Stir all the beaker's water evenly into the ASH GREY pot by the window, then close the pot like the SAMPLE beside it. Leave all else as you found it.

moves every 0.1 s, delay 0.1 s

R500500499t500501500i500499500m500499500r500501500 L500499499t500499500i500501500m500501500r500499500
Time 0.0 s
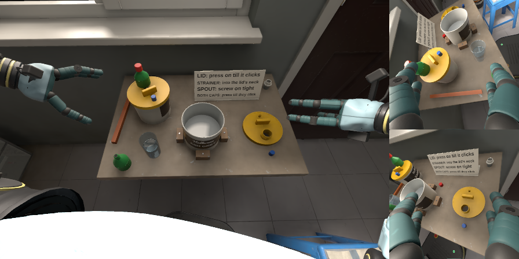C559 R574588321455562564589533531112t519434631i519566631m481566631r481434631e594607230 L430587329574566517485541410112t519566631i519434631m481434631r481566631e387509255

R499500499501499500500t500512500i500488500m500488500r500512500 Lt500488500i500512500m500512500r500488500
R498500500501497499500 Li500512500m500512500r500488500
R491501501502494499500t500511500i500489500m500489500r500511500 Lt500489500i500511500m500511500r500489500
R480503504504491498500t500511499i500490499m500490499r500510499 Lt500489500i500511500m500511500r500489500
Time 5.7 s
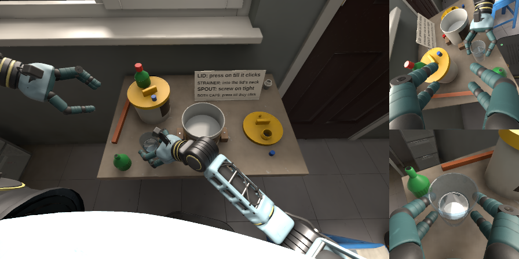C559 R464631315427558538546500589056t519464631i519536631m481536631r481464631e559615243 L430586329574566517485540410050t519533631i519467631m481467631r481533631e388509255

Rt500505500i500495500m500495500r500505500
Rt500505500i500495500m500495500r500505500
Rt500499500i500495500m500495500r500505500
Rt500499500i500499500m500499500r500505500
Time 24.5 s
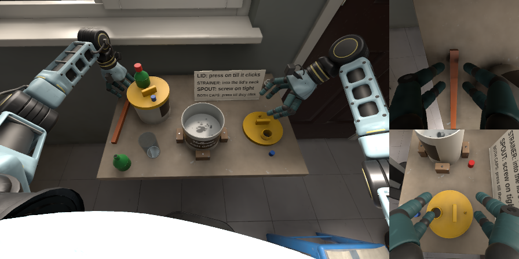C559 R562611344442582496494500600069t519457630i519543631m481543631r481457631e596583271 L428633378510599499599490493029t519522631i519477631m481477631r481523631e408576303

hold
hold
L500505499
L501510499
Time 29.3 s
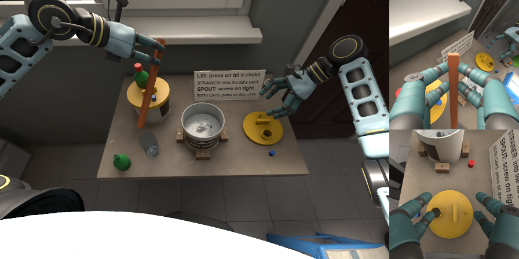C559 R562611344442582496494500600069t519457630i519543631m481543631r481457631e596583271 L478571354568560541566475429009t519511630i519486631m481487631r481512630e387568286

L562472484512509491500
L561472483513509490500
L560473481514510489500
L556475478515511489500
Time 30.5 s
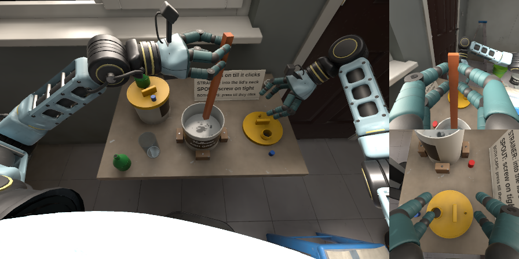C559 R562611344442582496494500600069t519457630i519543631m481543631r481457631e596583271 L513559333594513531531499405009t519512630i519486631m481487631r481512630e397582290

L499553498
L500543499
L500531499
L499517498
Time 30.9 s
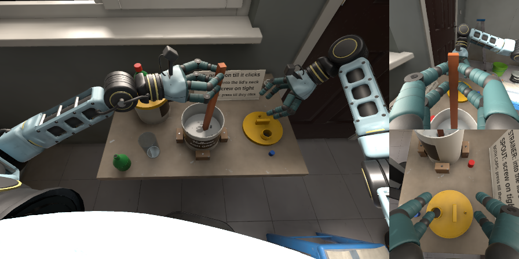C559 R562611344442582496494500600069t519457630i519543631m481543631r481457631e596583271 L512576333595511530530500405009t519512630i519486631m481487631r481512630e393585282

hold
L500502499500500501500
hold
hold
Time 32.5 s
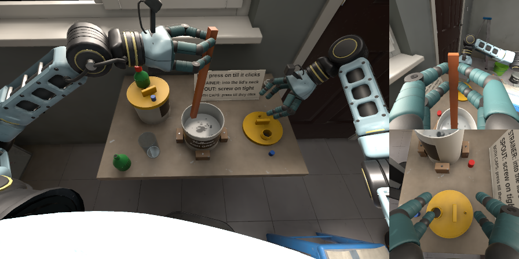C559 R562611344442582496494500600069t519457630i519543631m481543631r481457631e595583271 L504556338591522534537493407009t519512630i519486631m481487631r481512630e391575287

L451516527484488511500
L447521525485489511500t500480490i500537474m500537474r500467479
L444524522486489511500
L443526519486490511500
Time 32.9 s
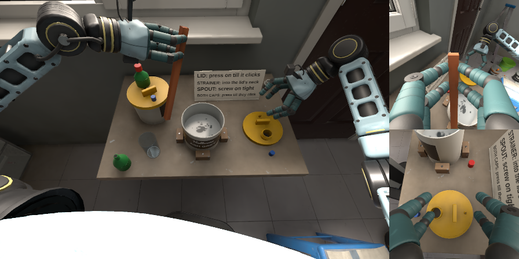C559 R562611344442582496494500600069t519457630i519543631m481543631r481457631e596583271 L484563349581542541552481417009t519512630i519486631m481487631r481512630e383565281

L442527516487490510500
L442528515487491510500
L442528514487491510500
L443529513487491510500
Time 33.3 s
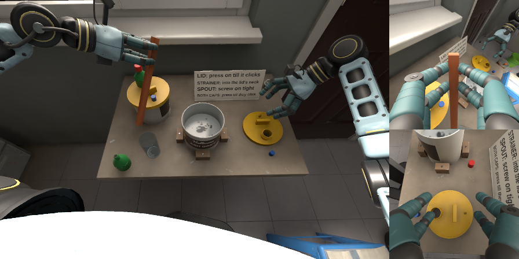C559 R562611344442582496494500600069t519457630i519543631m481543631r481457631e596583271 L467572354572556541562476425009t519512630i519486631m481487631r481512630e379555275

L443530513487490510500
L443531513487490510500
L444533512487490510500
L445535512487490511500
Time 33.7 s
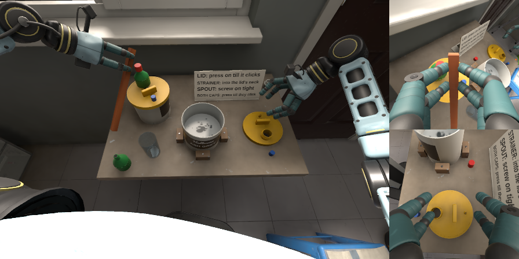C559 R562611344442582496494500600069t519457630i519543631m481543631r481457631e596583271 L447583360561569539572472437009t519512630i519486631m481487631r481512630e377546271

L447537513486490511500
L451539514485489512500
L455541515484488512500
L463543515483487513500
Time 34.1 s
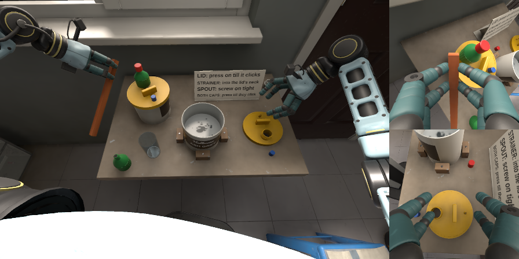C559 R562611344442582496494500600069t519457630i519543631m481543631r481457631e596583271 L429596365547582533582472450009t519512630i519486631m481487631r481512630e378553273

L473542516483487513500
L485542517483488513500
L496542517484488513500
L507542518484488513500
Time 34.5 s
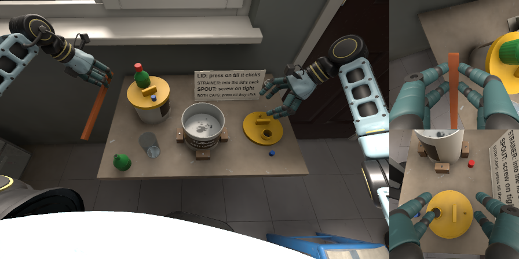C559 R562611344442582496494500600069t519457630i519543631m481543631r481457631e596583271 L419611370532593520592475468009t519512630i519486631m481487631r481512630e385567282

L517543518484488514500
L524543517485489513500
L528542515487491511500
L525538511491493509500
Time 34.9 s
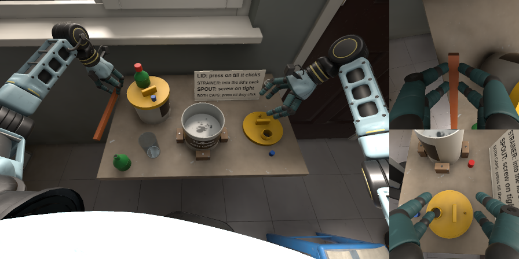C559 R562611344442582496494500600069t519457630i519543631m481543631r481457631e596583271 L424628376516599503598485487009t519512630i519486631m481487631r481512630e402575299

L518532506495496506500
R500499498 L511525502
L507519500
L504513500
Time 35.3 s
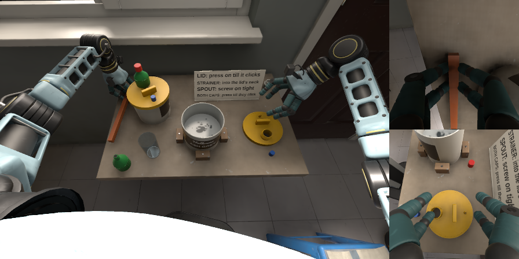C559 R562611344442582496494500600069t519457630i519543631m481543631r481457631e596583271 L428638378511599499599489491009t519512630i519486631m481487631r481512630e410578303

L502507499500500501500
hold
hold
hold
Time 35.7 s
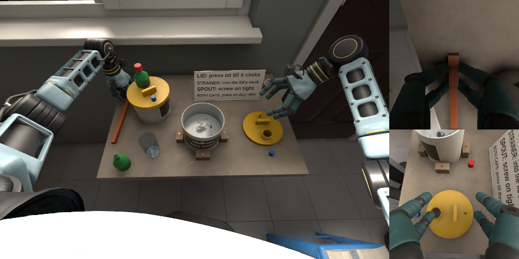C559 R562611344442582496494500600069t519457630i519543631m481543631r481457631e596583271 L428640378510599499599490491009t519512630i519487631m481487631r481512630e411578303

Lt500490496i500521489m500521489r500482491
Lt500499500i500499500m500499500r500499500
Lt500502500i500498500m500498500r500502500
Lt500504500i500496500m500496500r500504500
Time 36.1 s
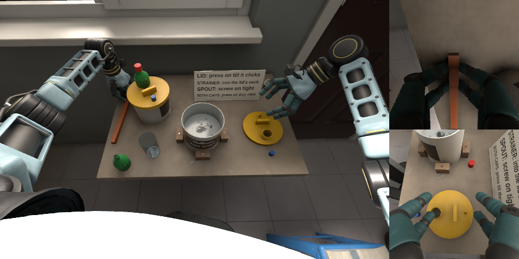C559 R562611344442582496494500600069t519457630i519543631m481543631r481457631e596583271 L428640378510599499599490491013t519514630i519484631m481485631r481514631e411578303

Lt500508500i500493500m500492500r500508500
Lt500509500i500492500m500492500r500509500
Lt500506500i500495500m500495500r500506500
Li500497500m500497500
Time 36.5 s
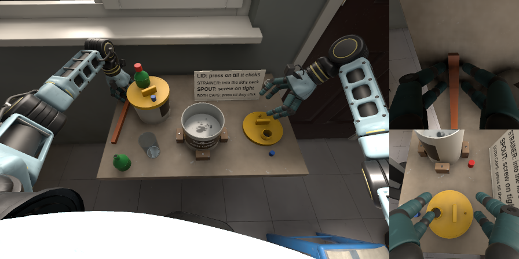C559 R562611344442582496494500600069t519457630i519543631m481543631r481457631e596583271 L428640378510599499599490491029t519523630i519478631m481478631r481522631e411578303

L500496499
L500491499
L498483498
L494475494t500500501
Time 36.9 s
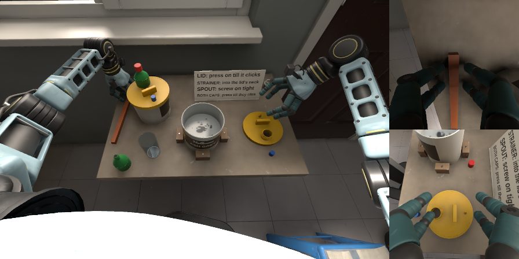C559 R562611344442582496494500600069t519457630i519543631m481543631r481457631e596583271 L428639378510599499599490491030t519523630i519477631m481477631r481523631e411578303

L488476483500500501500
L482485468500499503500
L481494453500499503500
L486499444500499503500
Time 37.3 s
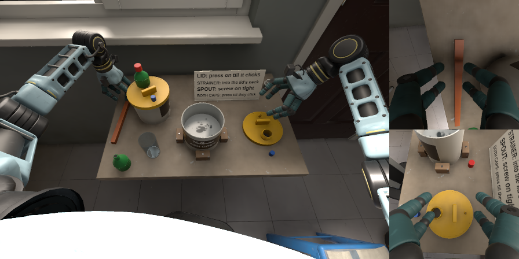C559 R562611344442582496494500600069t519457630i519543631m481543631r481457631e596583271 L423632370507600500599493492031t519523631i519477631m481477631r481523631e399576295

L494497439500500503500
L501493438500500504500
L508492441499500504500
L512495448499500504500
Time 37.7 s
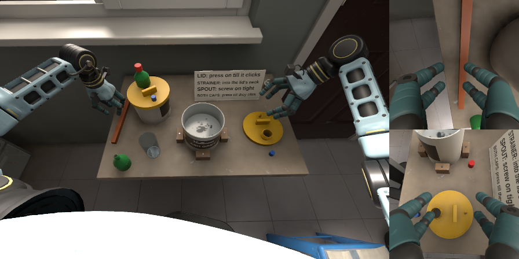C559 R562611344442582496494500600069t519457630i519543631m481543631r481457631e596583271 L422631352503600501600497492031t519523631i519477631m481477631r481523631e388572284

L512502461
L509508476
L505510488499499500500
hold
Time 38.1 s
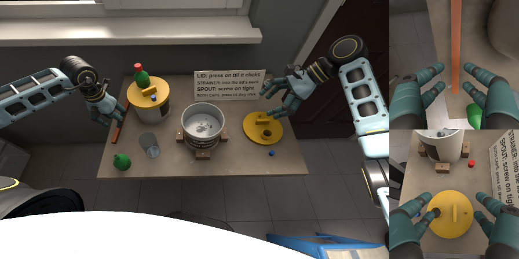C559 R562611344442582496494500600069t519457630i519543631m481543631r481457631e596583271 L425632340500600501600500492031t519523631i519477631m481477631r481523631e382565277

hold
L500500499
hold
hold
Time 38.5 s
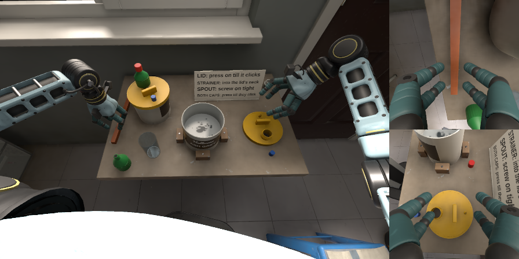C559 R562611344442582496494500600069t519457630i519543631m481543631r481457631e596583271 L425633340500600500600500493031t519523631i519477631m481477631r481523631e382565277

hold
hold
L500505499t500499500m500501500
L501510499500501500500i500501500
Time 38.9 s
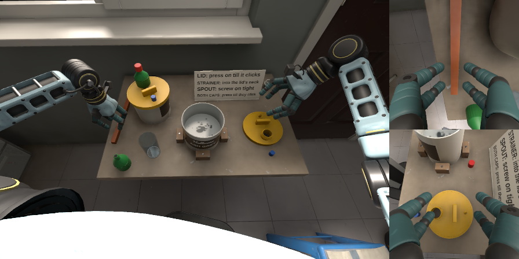C559 R562611344442582496494500600069t519457630i519543631m481543631r481457631e596583271 L425633340500600500600500493030t519523631i519477631m481477631r481523631e382565277

L501515500
L501516500
L500514499
L500511499
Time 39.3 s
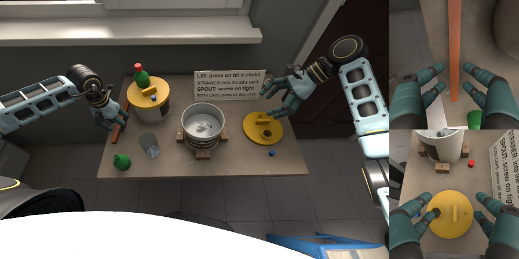C559 R562611344442582496494500600069t519457630i519543631m481543631r481457631e596583271 L425639340500600500600500492029t519522631i519477631m481477631r481523631e383568278

L500506499
hold
hold
hold
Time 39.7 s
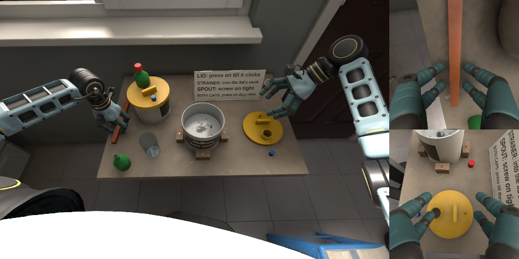C559 R562611344442582496494500600069t519457630i519543631m481543631r481457631e596583271 L425641340500600500600500492029t519522631i519477631m481477631r481523631e383569278

Lt500494500i500504500m500505500r500496500
hold
Lt500494500i500504500m500505500r500496500
Lt500494500i500504500m500505500r500496500
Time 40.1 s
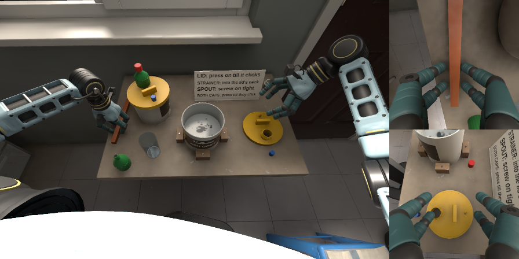C559 R562611344442582496494500600069t519457630i519543631m481543631r481457631e596583271 L425641340500600500600500492020t519516631i519481631m481482631r481520631e383569278

Lt500494500i500504500m500505500r500496500
Lt500494499i500504500m500505500r500496500
Lt500500499i500501500m500499500r500496500
Li500499500m500499500r500496500
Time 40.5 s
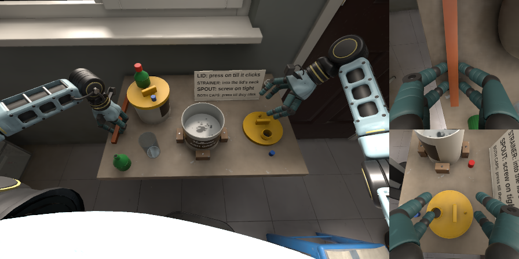C559 R562611344442582496494500600069t519457630i519543631m481543631r481457631e596583271 L425641340500600500600500492013t519512632i519483631m481485631r481516631e383569278

Lr500496501
Lt500490496i500515494m500515494r500488495
Lt500481491i500529486m500529485r500475486
Lt500475486i500538477m500538476r500465476
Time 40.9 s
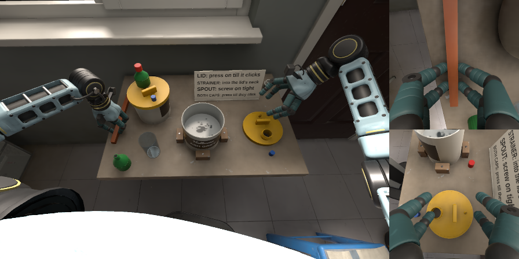C559 R562611344442582496494500600069t519457630i519543631m481543631r481457631e596583271 L425641340500600500600500492011t519511630i519484631m481485631r481513631e383569278

Lr500466477
Li500536478
L500498499i500535478r500467478
L500493499
